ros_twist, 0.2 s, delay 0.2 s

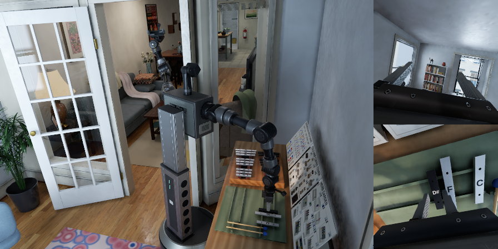R 110 -685 55, 0 0 -100, -84 -53 0, 32. L 175 490 1081, -63 -71 33, -75 66 -3, 110. Base. Camera -1086 -1409 1241, 57 71 -40, 76 -64 -6

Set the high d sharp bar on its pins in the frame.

right_twist: {linear: {x: 0.001, y: 0.004, z: -0.043}, angular: {x: 0.00, y: 0.00, z: 0.00}}
right_gripper: {position: 0.028}
left_twist: {linear: {x: 0.000, y: 0.000, z: 0.000}, angular: {x: 0.00, y: 0.00, z: 0.00}}
left_gripper: {position: 0.110}
cmd_vel: {linear: {x: 0.000, y: 0.000}, angular: {z: 0.00}}
